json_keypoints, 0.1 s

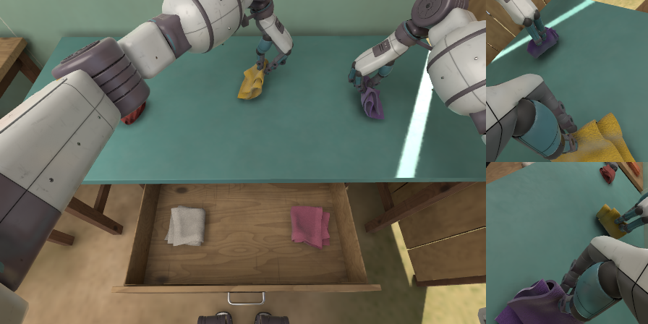R 766 -392 896, 17 -26 -95, 1 97 -26, 2, tips 20 43 154, 30 66 155, 6 65 155. L 849 -79 902, 11 24 -96, 13 96 25, 4, tips 22 -39 155, 31 -63 155, 6 -65 155. Base. Head 0 60. Camera 175 0 1439, 50 0 -87, 0 -100 0
{"right": {"points": [745.9, -361.3, 1009.6, 766.3, -403.0, 898.4, 766.6, -381.6, 892.6], "thumb": [20.0, 42.9, 153.8], "index": [29.7, 66.4, 154.5], "middle": [5.6, 64.6, 154.7]}, "left": {"points": [835.5, -107.5, 1017.5, 850.5, -67.3, 904.8, 847.2, -90.4, 898.7], "thumb": [21.5, -39.2, 154.9], "index": [31.2, -62.7, 155.0], "middle": [5.7, -64.8, 155.5]}, "base": [0.0, 0.0, 0.000], "head": [0.001, 1.052]}

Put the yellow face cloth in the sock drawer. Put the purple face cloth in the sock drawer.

{"right": {"points": [743.2, -363.9, 1034.6, 761.4, -404.7, 922.7, 761.6, -385.4, 917.5], "thumb": [23.8, 65.4, 146.0], "index": [29.1, 53.8, 149.6], "middle": [6.2, 58.0, 151.6]}, "left": {"points": [830.1, -100.0, 1042.0, 843.4, -61.5, 928.6, 840.9, -80.7, 923.6], "thumb": [23.5, -67.2, 146.0], "index": [29.1, -47.9, 149.3], "middle": [6.3, -56.7, 151.5]}, "base": [-0.1, 0.1, 0.000], "head": [0.001, 1.055]}
